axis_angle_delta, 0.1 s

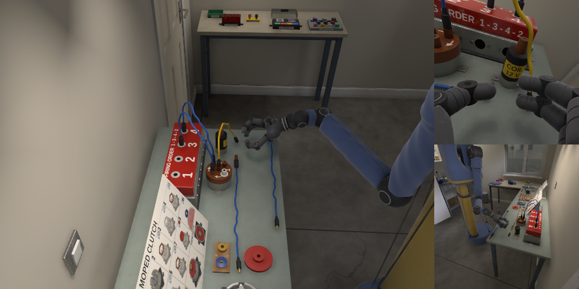R 2 -928 98, 50 -75 -43, -77 -61 18, 28, tips 0 -26 159, 15 24 160, -15 25 160. Base. Camera 1104 -270 1193, -60 -44 -66, -59 81 -1

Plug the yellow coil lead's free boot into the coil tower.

position: -3.1 -2.0 -2.6; rotation: 0.11 0.74 -0.66 7.7; thumb: 0.0 -0.1 0.1; index: 0.0 0.1 0.0; middle: 0.0 0.0 0.0
base: 0.0 0.0 0.0
